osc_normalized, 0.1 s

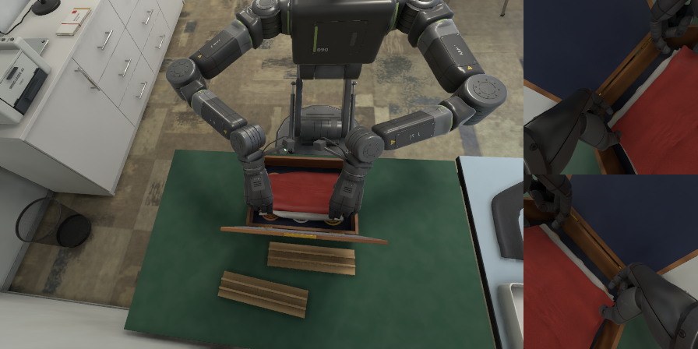R 608 -188 68, 0 0 -100, 97 26 0, 22, tips 15 21 125, 15 73 125, 6 44 74, -10 40 66, -22 39 59. L 610 12 67, -1 0 -100, -96 26 1, 22, tips 15 -21 124, 15 -73 126, 6 -44 73, -10 -41 64, -22 -40 58. Base. Camera 878 -87 835, -42 -15 -89, -11 99 -11

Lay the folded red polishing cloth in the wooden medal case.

[-0.033, 0.000, 0.093, 0.000, 0.000, 0.000, 0.54, 0.000, 0.000, 0.000, 0.000, 0.000, 0.000, 0.000, 0.000, 0.000, 0.000, 0.000, 0.000, 0.000, 0.000, 0.000, -0.033, 0.001, 0.093, 0.000, 0.000, 0.000, 0.54, 0.000, 0.000, 0.000, 0.000, 0.000, 0.000, 0.000, 0.000, 0.000, 0.000, 0.000, 0.000, 0.005, 0.001, 0.007, 0.000, 0.000, 0.000]
